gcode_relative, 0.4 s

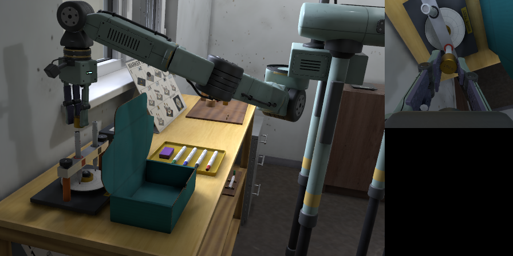R 718 378 216, 0 0 -100, -92 38 0, 25. Base. Camera 235 1220 521, 21 -93 -32, -97 -24 7

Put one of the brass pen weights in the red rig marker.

G91 G1 X2.0 Y5.7 Z-7.5 A0.0 B0.0 C0.0 S13.9
